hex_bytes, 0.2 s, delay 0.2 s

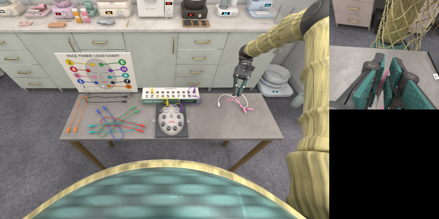R 402 637 591, -25 58 -78, -96 -1 29, 11. Base. Camera 808, 0 80 60, 100 0 0

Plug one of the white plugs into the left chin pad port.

9CD7AF68B9427A4710F24800800800
